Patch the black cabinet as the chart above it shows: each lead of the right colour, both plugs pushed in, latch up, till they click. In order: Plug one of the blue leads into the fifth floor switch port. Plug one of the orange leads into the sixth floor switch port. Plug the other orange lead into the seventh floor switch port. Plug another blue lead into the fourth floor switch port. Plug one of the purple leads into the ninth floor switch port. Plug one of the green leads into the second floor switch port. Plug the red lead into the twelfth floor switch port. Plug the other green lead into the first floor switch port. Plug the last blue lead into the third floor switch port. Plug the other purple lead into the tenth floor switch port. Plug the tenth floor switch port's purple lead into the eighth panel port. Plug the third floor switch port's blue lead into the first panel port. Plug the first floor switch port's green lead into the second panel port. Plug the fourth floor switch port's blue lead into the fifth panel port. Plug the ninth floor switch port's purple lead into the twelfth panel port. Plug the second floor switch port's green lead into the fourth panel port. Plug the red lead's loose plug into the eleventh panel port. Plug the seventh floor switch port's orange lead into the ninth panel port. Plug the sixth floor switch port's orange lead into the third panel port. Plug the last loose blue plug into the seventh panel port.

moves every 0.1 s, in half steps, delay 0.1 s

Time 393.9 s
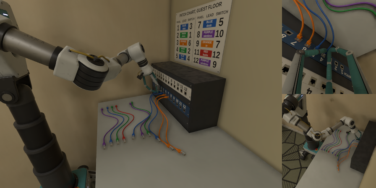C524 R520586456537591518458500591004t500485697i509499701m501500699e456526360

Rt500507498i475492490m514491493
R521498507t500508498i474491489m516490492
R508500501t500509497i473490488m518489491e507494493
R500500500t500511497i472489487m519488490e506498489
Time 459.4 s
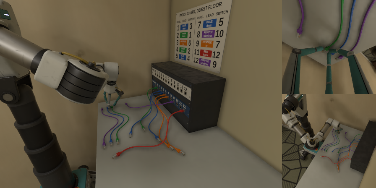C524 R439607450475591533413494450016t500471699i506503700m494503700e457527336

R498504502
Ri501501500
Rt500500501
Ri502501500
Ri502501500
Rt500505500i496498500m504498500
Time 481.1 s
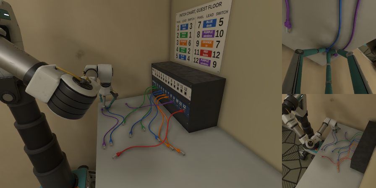C524 R432608448476591533412494452007t500479699i503501700m495501700e450536333

R498492502t500513496i480489491m521490490
R498478502t500511497i483491492m518492492
R500458502t500508498i486492494m515493494
R502434502506504501500
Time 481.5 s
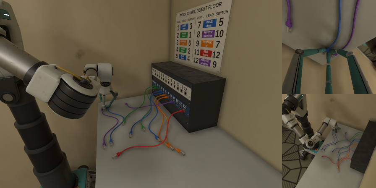C524 R432606448476591533412494452007t500479699i504501700m496501700e451536333

R504410503513512506500
R508396503521520509500
R511388506525526511500
R519396511525530509500
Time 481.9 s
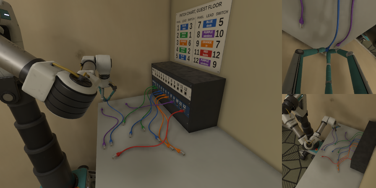C524 R433591449476588542409495459007t500479699i504501700m496500700e453533329

R528412516523536507500t500505499i489495496m510497496
R537430523518540504500
R541448528514542502500
R546458532510544501500
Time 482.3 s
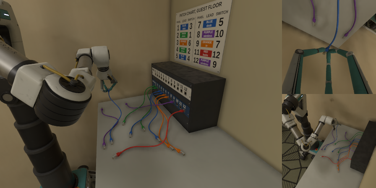C524 R440575454485580558402496481007t500479699i505501700m496500700e451533322

R546466534510546499500
R548466535508546499500
R548470533508546497500
R554472531506546497500
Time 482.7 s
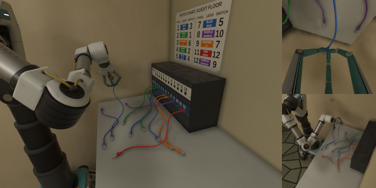C524 R450570460502577564400496507007t500479699i505501700m496500700e448537326

R556476532506546497500e479530540
R563482528504546497500
R567488525502546498500
R574492522502546498500
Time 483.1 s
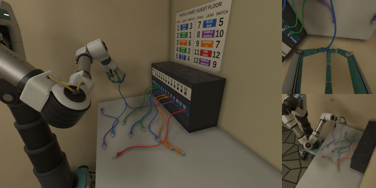C524 R460566464517575564405496530007t500479699i505501700m496500700e446541331

R576498520502546498500
R576500520500548498500
R578498520501548496500
R584498519500546498500i488495495m511496496
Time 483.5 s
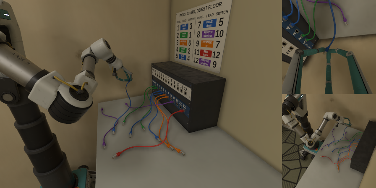C524 R477566467536575556419496558007t500479699i505501700m496500700e443544342

R593502512500546498500
R603506501500542500500
R608508490498538502500t500506498
R607514482498530502500
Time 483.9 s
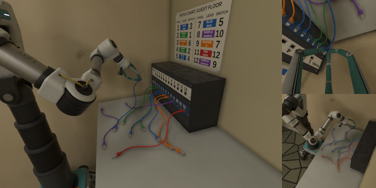C524 R492567468548575546434496575007t500479699i505501700m496500700e443543349

R600526479498522500500
R581540482
R560552486501504496500i488494495
R541558491501498496500
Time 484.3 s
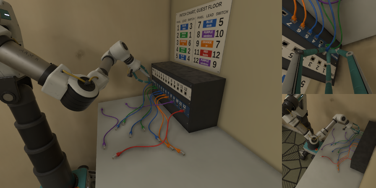C524 R511573464553575539443497582007t500479699i505501700m496500700e445541352

R527562495501494494500
R516558498501492494500
R510554499501492494500
R506540499501492496500
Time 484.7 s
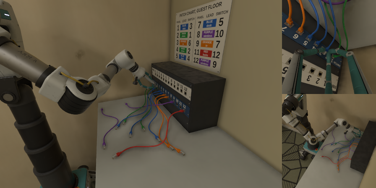C524 R514583464553574541441498580007t500479699i505501700m496500700e444542350

R504522501
R500508502500498498500
Rt500505499
hold
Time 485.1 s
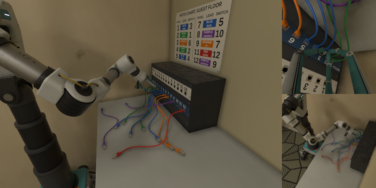C524 R516587464553573543438499579007t500480699i505501700m496500700e443543349

hold
R498496502507506505500
R500496502515510512500
R500494500520516515500
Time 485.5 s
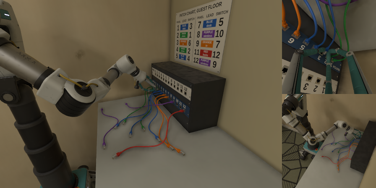C524 R516587464553573544441495580007t500479699i505501700m496500700e443544349

R500494500522516515500t500507498i486494494m512495494
R500494500515512510500t500508498i485493493m514494494
Rt500509498i484492493m515494494
Rt500508498m514494494
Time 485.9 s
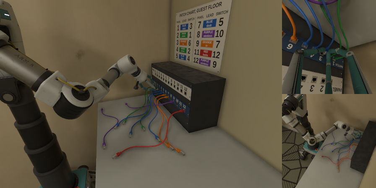C524 R516586464551572547447483583006t500480699i505501700m497499700e441545348

R498498502
hold
hold
Rt500508498i484492493
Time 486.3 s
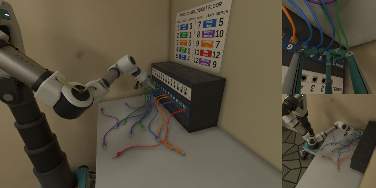C524 R516586464551572547448483583004t500483698i505501700m497498699e441546348

R500498502502498502500m515496494
R506498501509496511500
R514496498516492518500i483492493
R516496498
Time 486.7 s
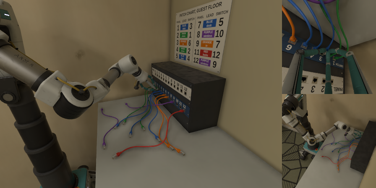C524 R517586464546573551447477582004t500483698i505501700m497498699e442545347

R512498498
R506502497502498502500m515495494
R507504495t500507498i481491491m516494493
R504504497t500508498i479490490m518493492
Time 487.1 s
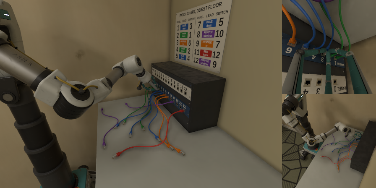C524 R518587464542573554446472580003t500484698i505500701m498498699e443544345

Rt500510497i477489489m519491491
Rm519491491
hold
hold
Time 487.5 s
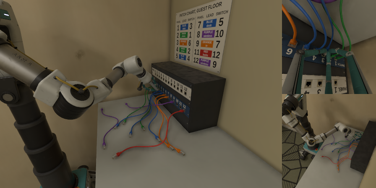C524 R518587463542573554446472580002t500485697i505501701m498499699e443544345

hold
R492494503
R483490506
R481488506
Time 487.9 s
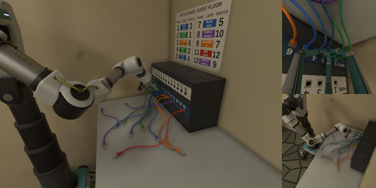C524 R518587463542573554446472580002t500485697i505501701m498498699e443544345

Rt500504499i483491492m515495494
hold
hold
hold
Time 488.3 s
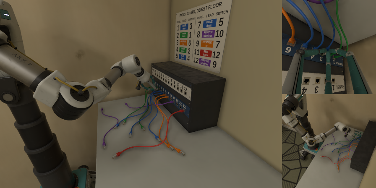C524 R516586464543573554446472580003t500485697i505501701m498498699e442544345

R495498505490502497500
R495498507481506493500
R495496509473508490500
R495496509469510490500
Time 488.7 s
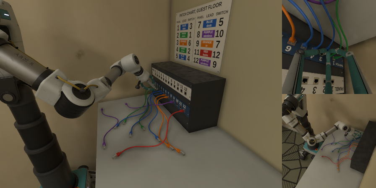C524 R516586464545575549447478582003t500485697i505501701m498498699e443544347

R493498509469510492500
R495498509471510492500
R497496506479508493500
R497496504488504496500
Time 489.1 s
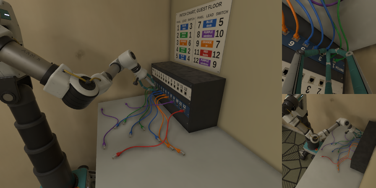C524 R516586464552580531452497587003t500485697i505501701m498498699e444540358

hold
R498498500
hold
hold
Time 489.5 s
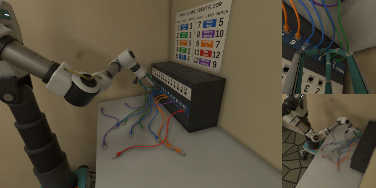C524 R516586464552580529452499588003t500485697i505501701m498498699e444540359

hold
R482486498
R466476496500498500500
R452470494500492502500
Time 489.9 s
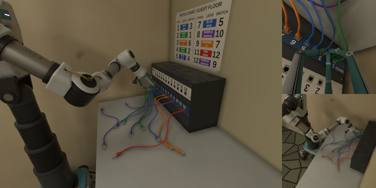C524 R514585464552580530452499588003t500485697i505501701m498498699e444541358

R446476497497484504500
R447492501497472506500
R451508506495462505500
R453518508495458507500
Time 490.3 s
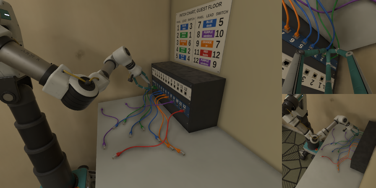C524 R505583464546582535440499580003t500485697i505501701m498498699e444541353

R455520508495456507500
R456520510495454507500
R456520510495454507500
R458520511495454507500
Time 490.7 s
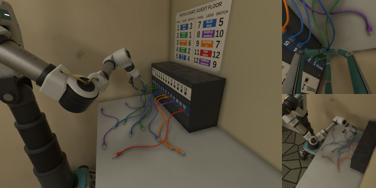C524 R498587465534584542424498564003t500485697i505501701m498498699e446540349

R458520513493454507500
R458522513493454507500t500504499m514495494
R458522513491454507500t500505499m515495494
R456522514491454507500
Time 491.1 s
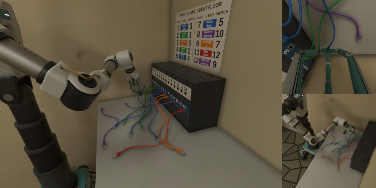C524 R490591467518587546409497542003t500484697i505501701m498498699e449537347

R456526514491454505500
R458532515492454503500
R458540515492456503500
R462544513492460503500
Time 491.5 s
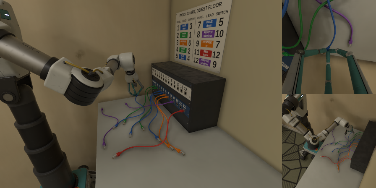C524 R481597470502590544401496513003t500484697i505501701m498498699e452533350

R464548513494464503500
R475546509496474501500
R483542504498484502500
R492526503
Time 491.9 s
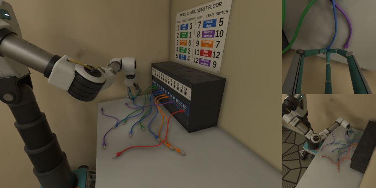C524 R476605471493591541400495496003t500484697i505501701m498498700e452533354

hold
Rt500506499i482491492m516495493
Rt500508498i480490491m518494492
Rt500509498i478489490m519493491
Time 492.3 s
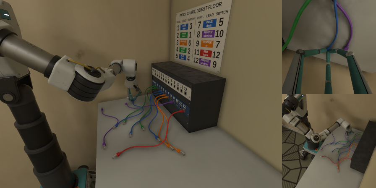C524 R476606471493591541400495494003t500484697i504501701m498498700e451533355

Rt500506499i482491492m515495493
Rt500495500i501502499m498505500
Rt500496499
Rm498505500
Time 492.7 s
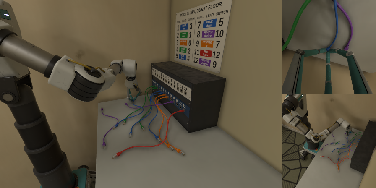C524 R476607471493591541400494494008t500481697i506503700m495501700e451533355

Rt500496499
Rt500494500
Rt500494501
Rt500496502
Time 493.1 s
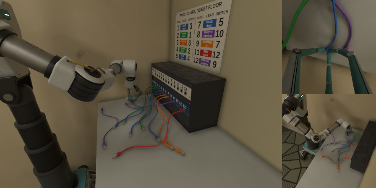C524 R475607471493591541400494495013t500475697i506503700m494503700e451533355

Rt500498502
Rt500499502
Rt500499501
hold
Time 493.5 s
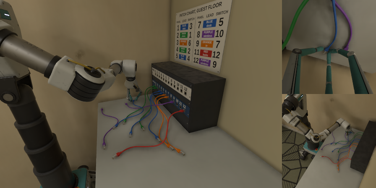C524 R475607471493591541400494495015t500472699i506503700m494503700e451533355

hold
R498480500
R498458502498500498500
R497434508494498497500
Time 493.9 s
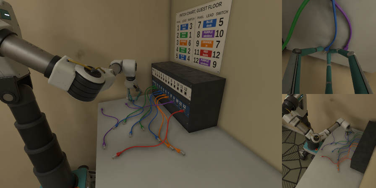C524 R476604471493591540400495495015t500471699i506503700m494503700e452533355

R496426516490496499500
R494438531482492500500
R492460543474488499500
R490478545472488498500
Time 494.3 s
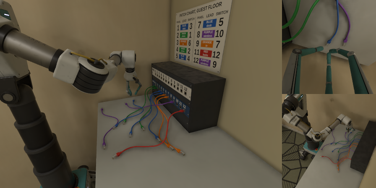C524 R475595474492594532401495491015t500471699i506503700m494503700e455526363

R491486535476490497500
R493492519
hold
R498496502498500500500
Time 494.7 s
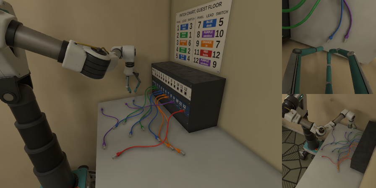C524 R474593478492597522401495488015t500471699i506503700m494503700e454521373

hold
hold
hold
R497510490501496494500
R499522478502494486500
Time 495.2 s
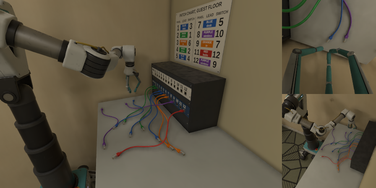C524 R474593478492597521401495488015t500471699i506503700m494503700e454520374

R498540466505490478500
R497548459505488476500
R496550467505490480500
R497546477504494486500
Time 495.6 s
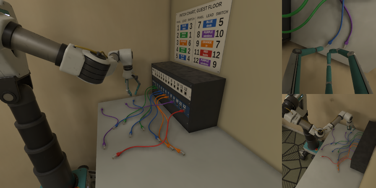C524 R475599473501597523402505483015t500471699i506503700m494503700e455524367

R497532492
hold
hold
hold
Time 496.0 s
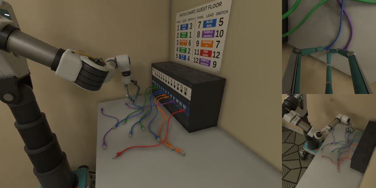C524 R475605471506597525403511480015t500471699i506503700m494503700e453528363

R498498500
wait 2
R498504502498498500500
R500512502494498501500
R500518502
R500516502494500503500
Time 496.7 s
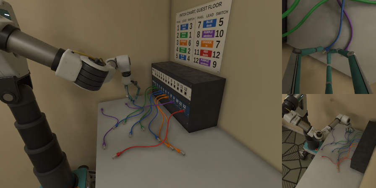C524 R475606470505597524403511479015t500471699i506503700m494503700e453528363

R498510502496500501500
R498504502
hold
hold
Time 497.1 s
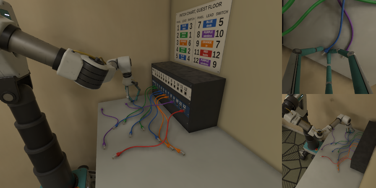C524 R475608470504598521403509479015t500471699i505503699m494503700e453527366

Rt500503500i498499500m503499500
Rt500505500i497498500m504498500
Rt500505500
Rt500505500
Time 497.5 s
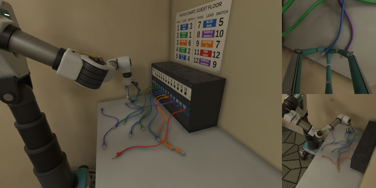C524 R475608470504598521403509479011t500476699i505502700m495502700e453527366

Rt500505500
R498500502500500502500t500502499i496498498m506498497
R500500502497500510500t500507497i489494495m513494494
R504500503496500518500t500512496i483490492m519490491
